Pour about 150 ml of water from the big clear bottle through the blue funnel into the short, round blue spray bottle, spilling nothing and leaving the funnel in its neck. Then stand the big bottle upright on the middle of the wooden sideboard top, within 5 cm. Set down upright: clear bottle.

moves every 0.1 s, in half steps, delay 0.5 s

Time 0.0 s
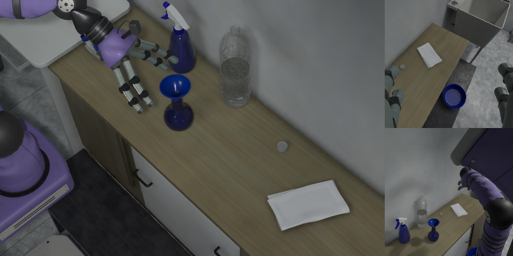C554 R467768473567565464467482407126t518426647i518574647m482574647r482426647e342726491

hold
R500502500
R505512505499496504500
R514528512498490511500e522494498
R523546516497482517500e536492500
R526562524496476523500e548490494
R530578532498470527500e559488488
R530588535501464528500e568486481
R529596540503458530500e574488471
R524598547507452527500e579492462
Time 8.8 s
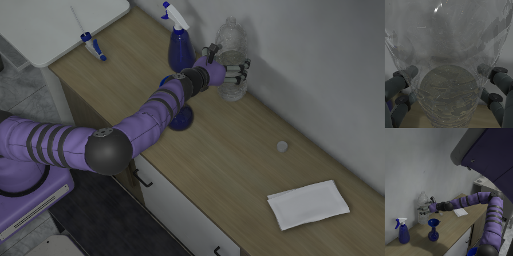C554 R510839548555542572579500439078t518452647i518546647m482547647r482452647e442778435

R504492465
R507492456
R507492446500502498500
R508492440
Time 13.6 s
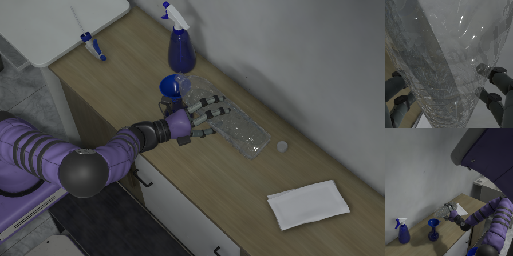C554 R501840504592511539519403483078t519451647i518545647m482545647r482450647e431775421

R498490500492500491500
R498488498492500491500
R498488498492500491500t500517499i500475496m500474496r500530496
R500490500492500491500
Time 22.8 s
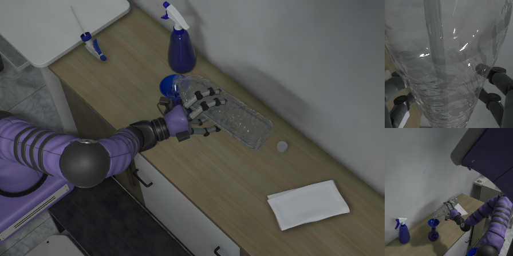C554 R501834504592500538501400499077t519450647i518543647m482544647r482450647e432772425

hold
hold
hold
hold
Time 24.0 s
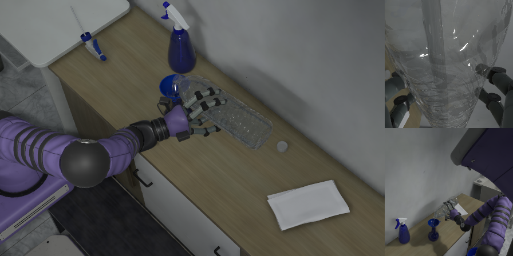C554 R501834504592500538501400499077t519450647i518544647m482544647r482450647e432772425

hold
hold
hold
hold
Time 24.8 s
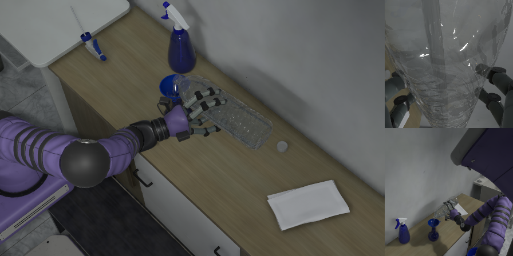C554 R501834504592500538501400499077t519450647i518544647m482544647r482450647e432772425

R500500500503500504500e497504494
R500504500505500507500
R500510498510500511500
R498514500512500512500
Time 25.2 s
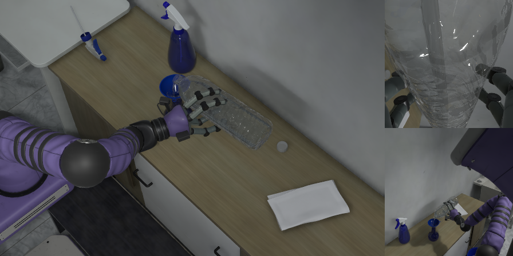C554 R501834504592500538501400499077t519450647i518544647m482544647r482450647e432772425

R500514500515500516500
R500512498515500518500
R500506498515500518500
R500498498515500516500
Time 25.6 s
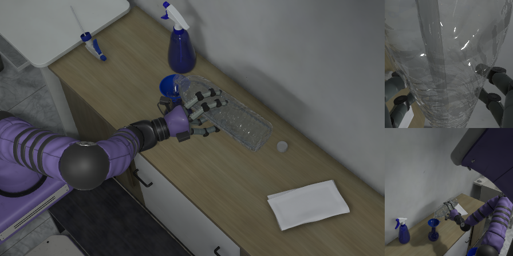C554 R501835504592503538505400496077t519450647i518544647m482544647r482450647e432772424

R502494498515498516500
R502492498515498516500e479492481
R502490498515500516500
R500490500513500516500
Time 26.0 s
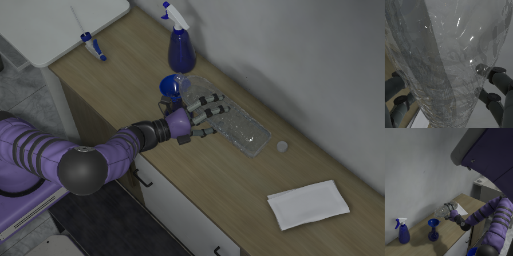C554 R501839504592511539518403484077t519451647i518544647m482544647r482450647e431774422

R502490500513498516500
R502492498515498516500
R501492496515498516500
R502492498515498516500
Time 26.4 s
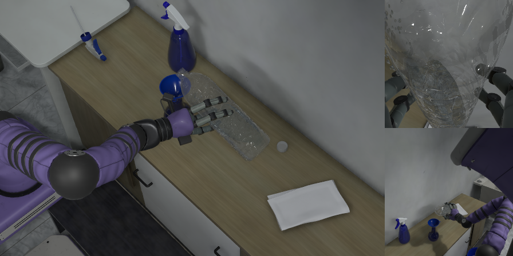C554 R502839503589518541531409472077t519451647i518544647m482544647r482450647e427772418

R500494500515498518500
R500498502515498518500
R500498502513498518500
R500498502513496518500
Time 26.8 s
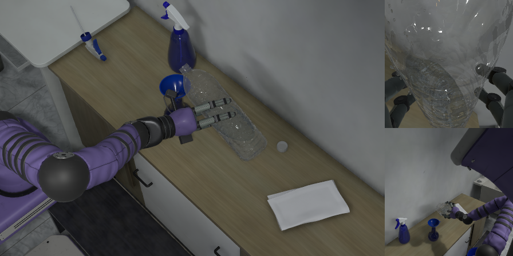C554 R502838503586525545544419461077t519451647i518544647m482544647r482450647e423770416

R500496502515496516500
R500498502515498518500
R500498502513498518500
R500498502513496516500
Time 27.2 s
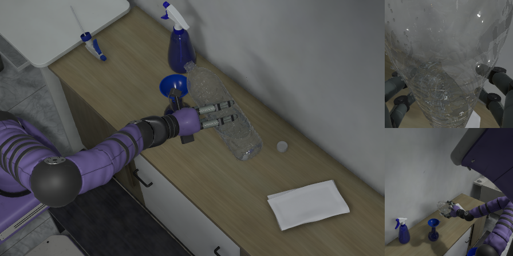C554 R502838504581532550556432452077t519451647i518544647m482544647r482450647e419769413

R498498502515496516500
R498498502515498518500
R500498502513498518500
R502496502513498516500
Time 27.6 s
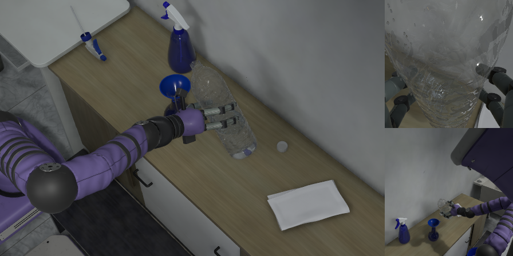C554 R502838504574538555566448447077t519451647i518544647m482545647r482450647e417771410

R500498502515496516500
R500498500515496518500
R500498500513498518500
R498498502513498516500
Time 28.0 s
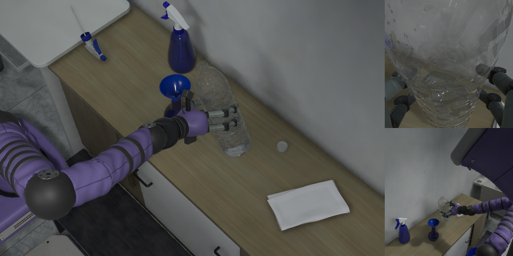C554 R502839505567541562574464443077t519451647i518544647m482545647r482450647e416773408

R499504504513498516500
R500514502513498516500
R500526500510498511500
R500534498
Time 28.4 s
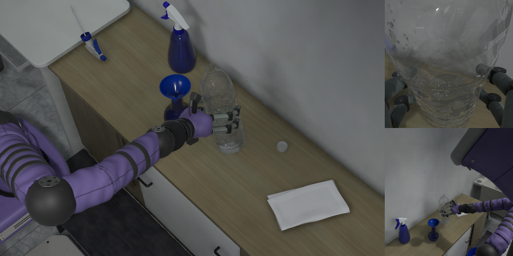C554 R503839506560543568579482442077t519451647i518544647m482545647r482451647e416776406

R498532498500500502500
R498526500
R498518500500500500500
R500512498
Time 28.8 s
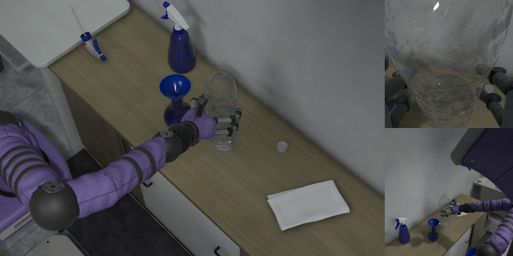C554 R503842507553543573581498442077t518451647i518544647m482545647r482451647e417780405

R500506498
hold
hold
R500496500
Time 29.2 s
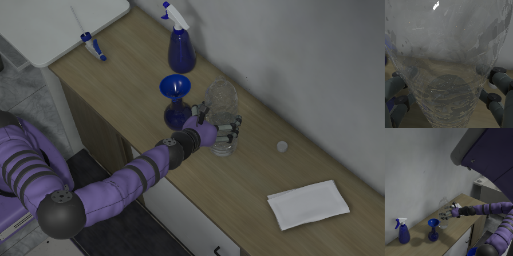C554 R503849507553543573581499442077t518451647i518544647m482545647r482451647e420787404

hold
hold
hold
hold
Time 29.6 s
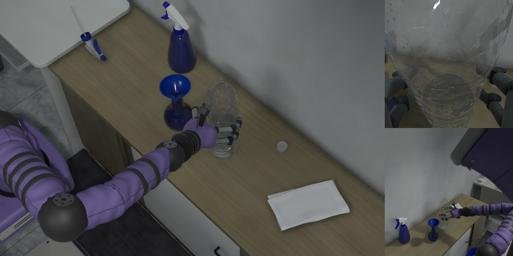C554 R503850507553543573582499442076t519451647i518544647m482545647r482451647e420789403

R498500500t500508500i500487499m500487499r500516500
Rt500501500i500500501m500500501r500500501
Rt500499500i500501500m500501500r500499500
Rt500498500i500501500m500501500r500498500
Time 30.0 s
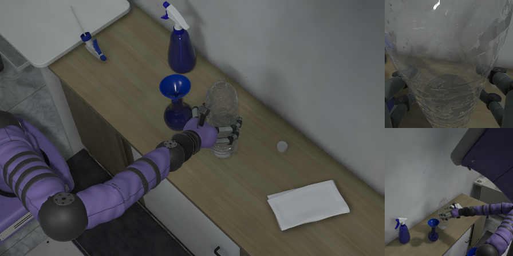C554 R503850507553543573582499442076t519451647i518544647m482545647r482451647e420789403

Rt500498500r500498500
Rt500498500i500500499m500501500r500498500
Rt500492500i500509500m500508500r500492500
Rt500493500i500511499m500510499r500493500
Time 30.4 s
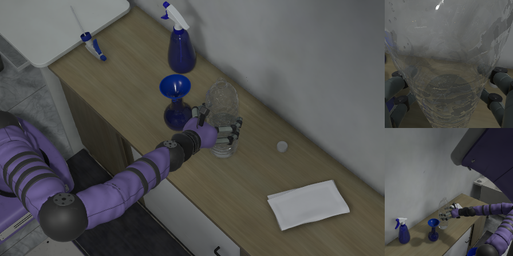C554 R503850507553543573581499442080t519450646i518547647m482547647r482449647e420789403

Rt500497500r500496500
Ri500503500m500502500r500501500
Ri500499500
Rm500499500
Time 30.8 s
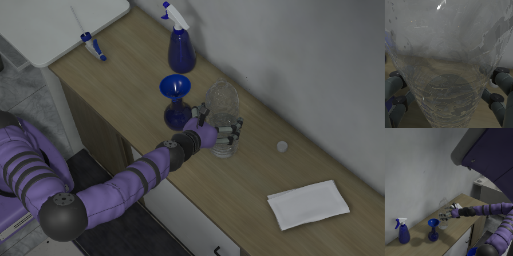C554 R503850507553543573582499442086t519447646i518549647m482550647r482447647e420789403

R497494492t500495500i500504500m500504500r500496500
R489486484500500502500t500490500i500509500m500509500r500491500
R477474469498500502500t500495500i500505500m500505500r500495500
R466462455497500505500t500493500i500507500m500508500r500492500
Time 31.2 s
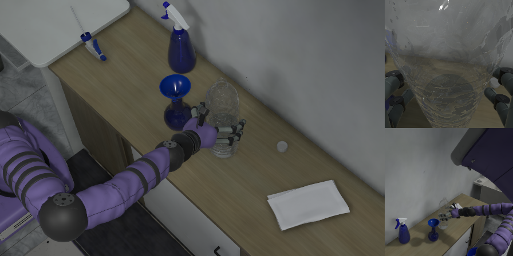C554 R503850507553543573582499442100t519443647i518559647m482558647r482442647e420789403

R458452442495500505500t500492501i500510500m500510500r500490500
R455448439493500505500t500492500
R458450440493500505500t500495500
R460454444493500505500r500499500
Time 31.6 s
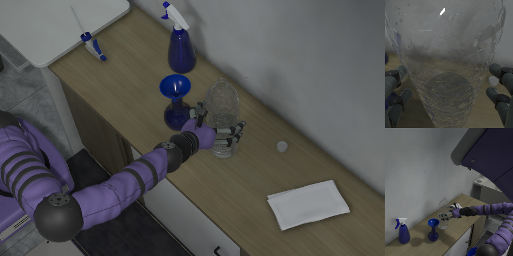C554 R501848504552543573581500442111t519436647i518563647m482563647r482437647e418787403

R468462453495500505500
R477472469496498503500
R487484484498498502500
R497494492
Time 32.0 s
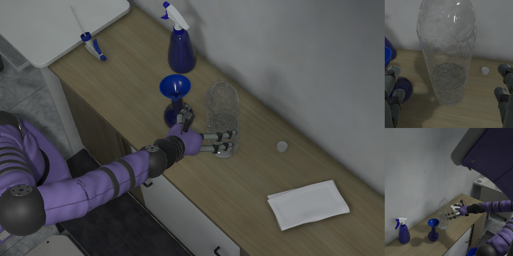C554 R492838492551549571581500442126t519427647i518574647m482574647r482426647e403774400

hold
hold
hold
hold
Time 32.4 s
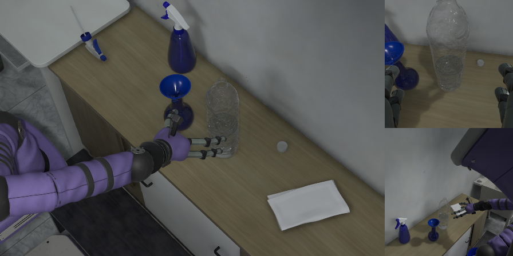C554 R485831483550553569581500442126t519426647i518574647m482574647r482426647e390763401

hold
hold
hold
hold
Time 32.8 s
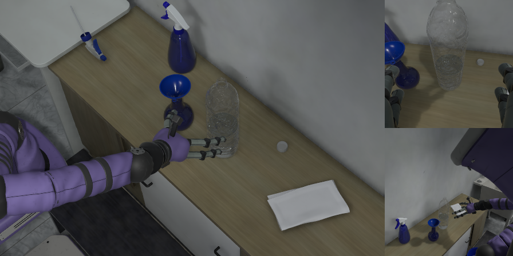C554 R485831482549553569581500442126t519426647i518574647m482574647r482426647e389762401

hold
hold
hold
hold
